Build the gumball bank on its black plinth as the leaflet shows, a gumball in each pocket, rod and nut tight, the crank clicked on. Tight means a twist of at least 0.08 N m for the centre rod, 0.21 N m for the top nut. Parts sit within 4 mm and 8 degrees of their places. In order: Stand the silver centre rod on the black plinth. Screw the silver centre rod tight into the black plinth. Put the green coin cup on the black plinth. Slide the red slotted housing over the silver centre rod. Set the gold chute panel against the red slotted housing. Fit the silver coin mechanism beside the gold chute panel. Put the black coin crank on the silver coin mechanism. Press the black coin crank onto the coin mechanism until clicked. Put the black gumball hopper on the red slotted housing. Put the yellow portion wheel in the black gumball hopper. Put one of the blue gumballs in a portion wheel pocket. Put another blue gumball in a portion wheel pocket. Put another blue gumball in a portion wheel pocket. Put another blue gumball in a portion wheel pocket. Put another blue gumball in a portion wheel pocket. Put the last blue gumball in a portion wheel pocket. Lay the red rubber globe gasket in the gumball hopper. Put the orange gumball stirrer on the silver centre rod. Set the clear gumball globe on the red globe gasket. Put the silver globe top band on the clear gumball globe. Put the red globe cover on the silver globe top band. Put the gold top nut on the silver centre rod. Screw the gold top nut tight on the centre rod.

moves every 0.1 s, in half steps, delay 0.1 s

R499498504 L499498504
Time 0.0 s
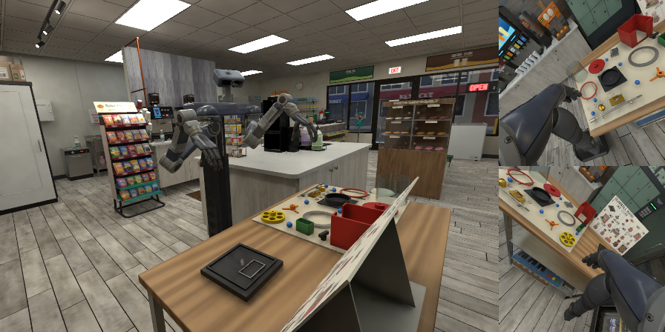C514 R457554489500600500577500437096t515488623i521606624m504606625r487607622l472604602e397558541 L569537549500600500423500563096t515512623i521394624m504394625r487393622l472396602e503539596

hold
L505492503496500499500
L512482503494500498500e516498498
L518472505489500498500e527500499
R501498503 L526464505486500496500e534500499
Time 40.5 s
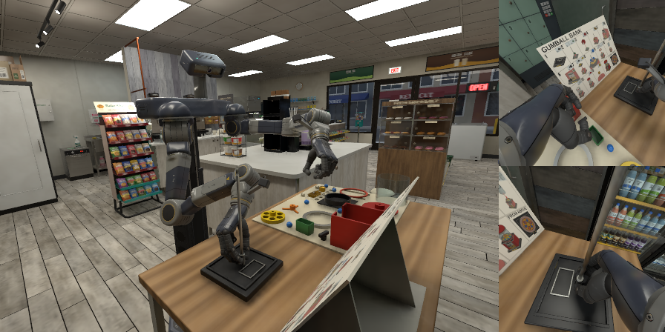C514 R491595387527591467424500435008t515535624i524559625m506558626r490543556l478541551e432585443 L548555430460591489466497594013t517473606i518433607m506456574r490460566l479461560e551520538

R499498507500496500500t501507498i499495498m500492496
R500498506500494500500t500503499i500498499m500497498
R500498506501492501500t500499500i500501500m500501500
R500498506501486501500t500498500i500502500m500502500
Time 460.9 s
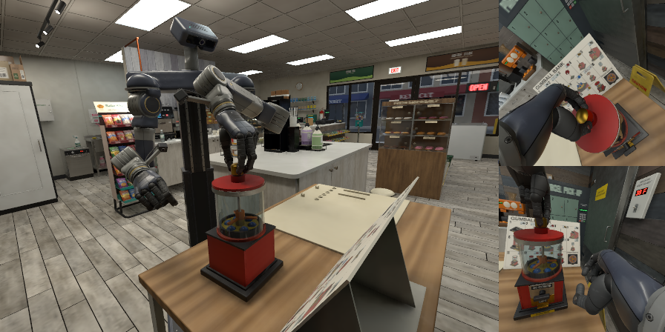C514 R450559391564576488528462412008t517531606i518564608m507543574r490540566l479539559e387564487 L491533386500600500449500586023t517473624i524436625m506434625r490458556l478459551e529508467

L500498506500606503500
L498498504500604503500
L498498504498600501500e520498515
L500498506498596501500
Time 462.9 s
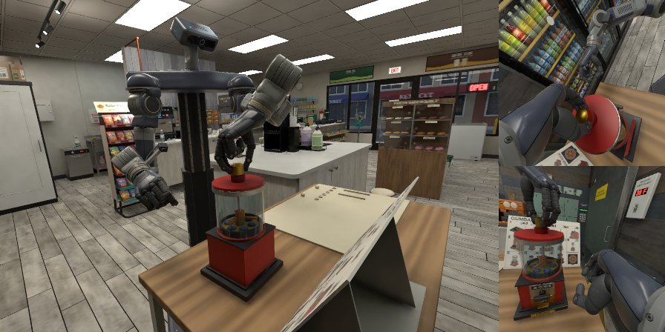C514 R451559391564576488528462412008t517531606i518564608m507543574r490540566l479539559e387564487 L491533387500600501598500519023t516473624i524437625m506434626r490457556l478459551e523499462

L498496504500494500500t500501500i500499500m500499500
L498496504500488500500t500502500i500497500m500498500
L498498504500468500500m500498500
L500498503500444500500m500498500e550532534
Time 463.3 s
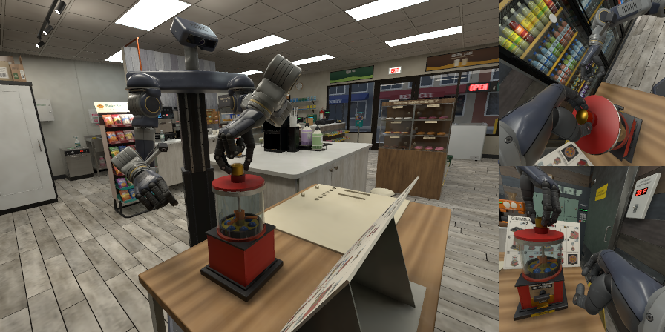C514 R450559391564576488528462412008t517531606i518564608m507543574r490540566l479539559e387564487 L491533386500600501596500528028t516476624i524435625m506433626r490457556l478459551e527502464

L503500503500422500500
L501500504500408500500
L497498503500404500500
L496498501500404500500t500498500i500499500m500499500
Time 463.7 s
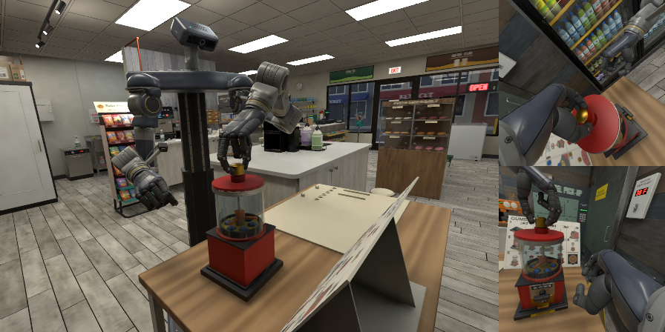C514 R451559391564576488528462412008t517531606i518564608m507543574r490540566l479539559e387564487 L491533387500600501562499578029t516476624i524433625m506431626r490457556l478459551e537509473

L498500501500404500500
L500500500500402500500
L500498500500400500500e471478472
L500498500500398500500
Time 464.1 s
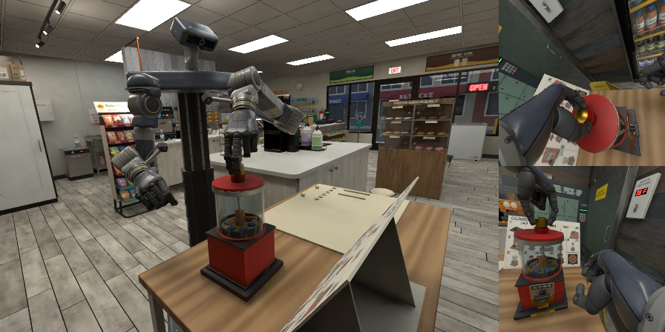C514 R451559391564576488528462412008t517531606i518564608m507543574r490540566l479539559e387564487 L491533386500600501494499600029t516475624i524432625m506430626r490457556l478459551e535507470

L500498503500398500500i500499500r500502503l500501502
L500498503502400499500e423474455
L500500503502400499500i500499500
L501500502502400499500r500500502l500500502
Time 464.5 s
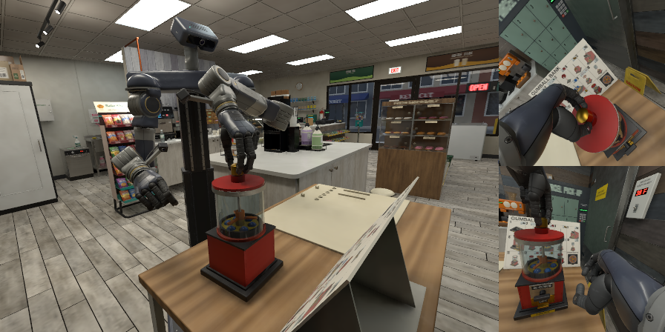C514 R451559391564576488528462412008t517531606i518564608m507543574r490540566l479539559e387563487 L491533386499600499426500568029t516475624i524431625m506430626r490459559l478460553e519502461

L501500504503408500500
L500498506503418500500l501500501
L502500506502434499500
L502500506500466500500
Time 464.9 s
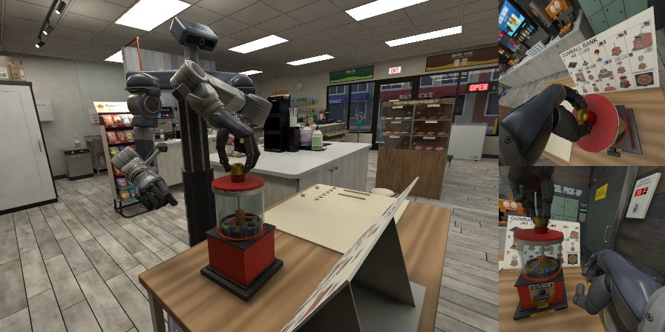C514 R450559391564576488528462412008t517531606i518564608m507543574r490540566l479539559e387563487 L491533386499600500400499507030t516475624i524431625m506430626r490459560l478460555e499496455

hold
L502498506500500500500r500500501l500501501
Lt499500500r500500502l500500502
Lt499501500i500505500m500506499r500501505l500501505
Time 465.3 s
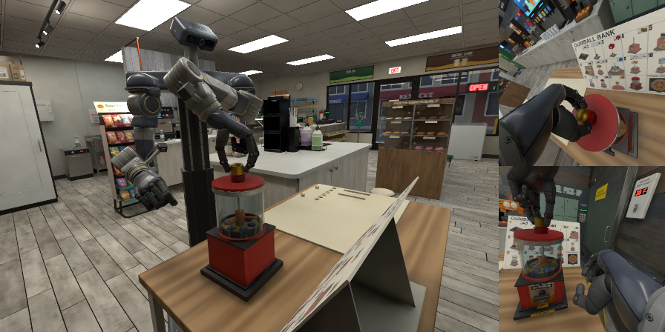C514 R450559391564576488528462412008t517531606i518564608m507543574r490540566l479539559e387563487 L491533386499600500400499498030t516475624i524431625m506430626r490459561l478460555e498496455

L503500503500502497500
L504502505500504497500i500505500m500506499r500501503
L503502503500506500500i500506500m501500500
L503500503500508500500t500496499i499502499m500501499
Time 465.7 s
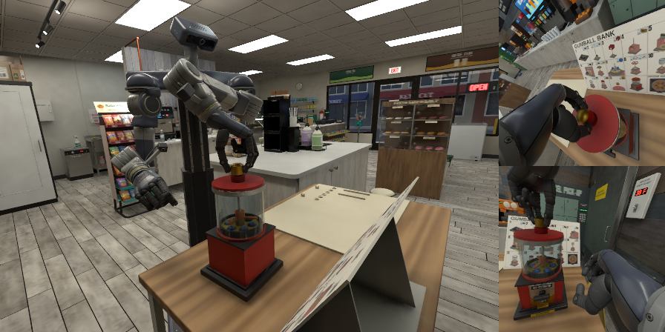C514 R450559391564576488528462412008t517531606i518564608m507543574r490540566l479539559e387563487 L492533386501600500400501500027t516477624i524436626m506435625r490460566l478461560e499496455

L501500504500510500500t500490498i499503499m500503499r500500498l501500498e513498500
L501498504500518500500t500488498m500505499r500500497
L501498504500530500500t500490498i499504499m500504499r500500497l501499497
L501498504500546500500i499506498m500505498r500500497
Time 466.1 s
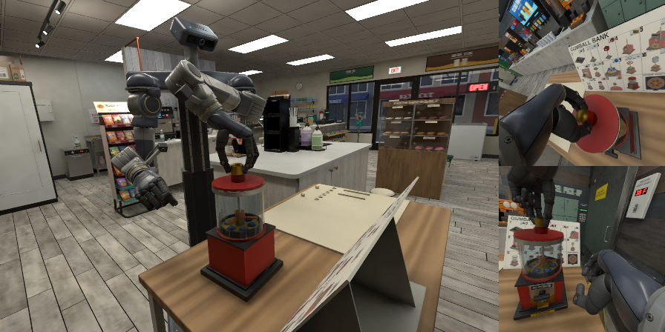C514 R450559391564576488528462412008t517531606i518564608m507543574r490540566l479539559e387564487 L492533386501600500401501512025t516475624i524436626m507435625r490460564l479461558e504498456

L503498503500562500500r500500497l501500497
L503498503500578503500r500500497l500500498e580520524
L500498503500592503500t499489498r500500497l500500498
L498498504500602500500t499488497m500505498r500499497l500500498
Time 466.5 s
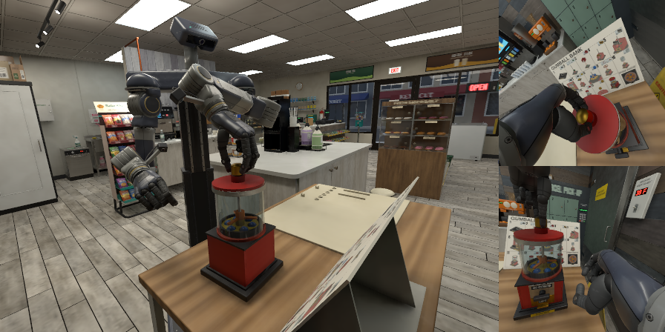C514 R450559391564576488528462412008t517531606i518564608m507543574r490540566l479539559e387564487 L492533386500600500420500560025t516475624i524436625m507436625r490460560l479460555e521503462

L500498506498604501500t500486497i499506498m499506498l500499498e581524547
L500498506498604501500i499507498r500499498l500499498
L500498506498602501500l500499498
L498498504500600503500t499487497i499508498m500507497r499499499e537508529
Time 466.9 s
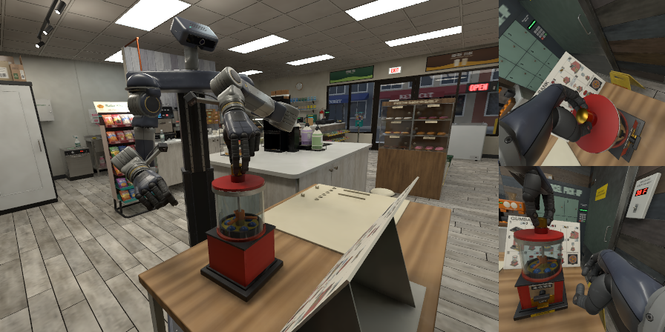C514 R451559391564576488528462412008t517531606i518564608m507543574r490540566l479539559e387564487 L491534386501600500486500599024t516474624i524435625m506435625r490459557l478459552e536508472

L500498503500598503500t499488497l500499499
L501496504498596501500e504496502
L501496504498594501500r500498499
L500496503500594503500
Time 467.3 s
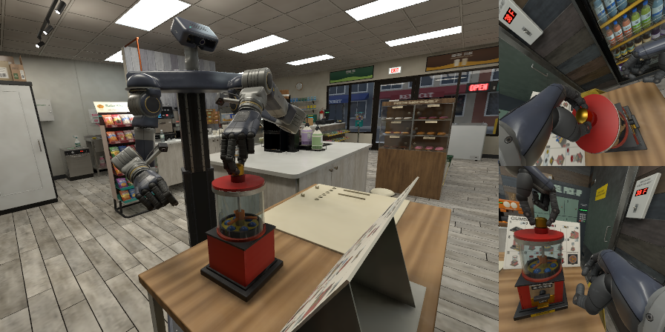C514 R451559391564576488528462412008t517531606i518564608m507543574r490540566l479539559e387563487 L491534386501600500557500582024t516474624i524435626m506435625r490458556l478458551e538507473

L500496506500590503500
L500496506500582500500
L501498504500570500500
L500496506500542500500
